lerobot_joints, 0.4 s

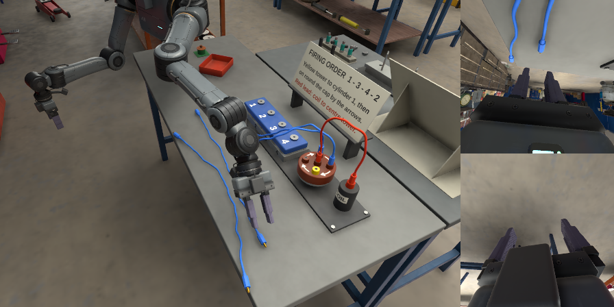R joints 26 -3 -6 73 2 -100 5, 576 -188 673, 0 0 -100, 0 -100 0, 94. L joints 86 35 97 56 41 -16 -107, 380 938 885, 27 66 -71, -93 38 0, 32. Torso joints 299. Base. Camera 745 1220 1553, -49 -54 -69, -74 67 0
{"right_j1.pos": 26.2, "right_j2.pos": -2.6, "right_j3.pos": -6.0, "right_j4.pos": 73.3, "right_j5.pos": 1.7, "right_j6.pos": -99.6, "right_j7.pos": 4.9, "right_grip.pos": 100, "left_j1.pos": 85.8, "left_j2.pos": 35.1, "left_j3.pos": 97.2, "left_j4.pos": 55.6, "left_j5.pos": 41.4, "left_j6.pos": -16.2, "left_j7.pos": -106.8, "left_grip.pos": 35, "t1.pos": 298.8, "forward.pos": 0.0, "left.pos": 0.0, "turn_left.pos": 0.0}

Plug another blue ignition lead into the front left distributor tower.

{"right_j1.pos": 26.2, "right_j2.pos": -2.6, "right_j3.pos": -6.0, "right_j4.pos": 73.3, "right_j5.pos": 1.7, "right_j6.pos": -99.6, "right_j7.pos": 4.8, "right_grip.pos": 100, "left_j1.pos": 84.8, "left_j2.pos": 34.9, "left_j3.pos": 98.1, "left_j4.pos": 55.2, "left_j5.pos": 40.3, "left_j6.pos": -15.6, "left_j7.pos": -105.5, "left_grip.pos": 29, "t1.pos": 298.8, "forward.pos": 0.0, "left.pos": 0.0, "turn_left.pos": 0.0}
